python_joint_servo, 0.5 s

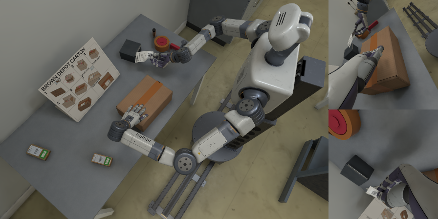R joints 53 30 -75 105 9 -75 -108, 632 -88 156, 100 6 -2, -2 -3 -100, 0, tips 15 40 124, 20 51 125, 5 52 125, -13 47 122, -27 49 109. L joints 52 52 -42 68 104 -93 -84, 551 362 152, 0 -5 -100, 4 100 -5, 28, tips 56 -104 74, 26 -140 101, 4 -154 102, -17 -144 99, -40 -123 85. Torso joints 717. Base. Camera 305 671 1227, 11 -38 -92, -93 -35 3
right.servo_j([0.925, 0.521, -1.316, 1.838, 0.159, -1.308, -1.893])
right.gripper.move(0.000)
right.move_thumb(0.015, 0.040, 0.124)
right.move_index(0.020, 0.051, 0.125)
right.move_middle(0.005, 0.052, 0.125)
right.move_ring(-0.013, 0.047, 0.122)
right.move_little(-0.027, 0.049, 0.109)
left.servo_j([0.916, 0.916, -0.742, 1.192, 1.809, -1.620, -1.467])
left.gripper.move(0.028)
left.move_thumb(0.056, -0.104, 0.074)
left.move_index(0.026, -0.140, 0.101)
left.move_middle(0.004, -0.154, 0.102)
left.move_ring(-0.017, -0.144, 0.099)
left.move_little(-0.040, -0.123, 0.085)
torso.move(0.717)
base.move(0.000, 0.000, 0.000)

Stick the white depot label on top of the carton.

right.servo_j([1.071, 0.446, -1.379, 1.968, 0.490, -1.210, -2.224])
right.move_thumb(0.015, 0.050, 0.121)
right.move_index(0.020, 0.043, 0.122)
right.move_middle(0.005, 0.048, 0.123)
right.move_ring(-0.013, 0.046, 0.122)
left.servo_j([0.916, 0.915, -0.742, 1.189, 1.809, -1.621, -1.470])
left.move_thumb(0.056, -0.104, 0.075)
left.move_index(0.026, -0.144, 0.097)
left.move_middle(0.004, -0.153, 0.102)
left.move_ring(-0.018, -0.146, 0.096)
